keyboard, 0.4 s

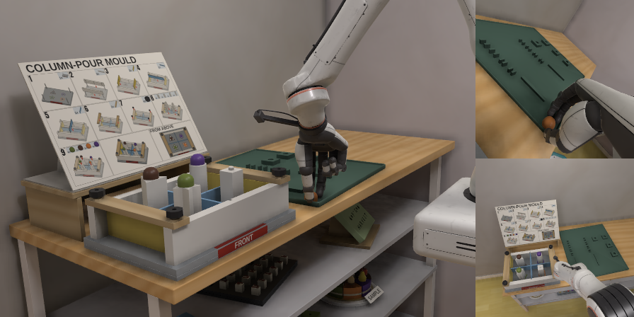R 170 395 1270, -1 100 0, 39 0 92, 24, tips 21 41 176, 34 89 178, 9 83 178, -14 57 93, -30 56 84. Base. Camera 426, -1 23 97, 100 4 0

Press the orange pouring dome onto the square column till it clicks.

> a1 r2 x19 thumb 0 12 -2 index -1 -6 -1 middle 0 -4 -2 ring 0 -1 -5 little 1 1 -5
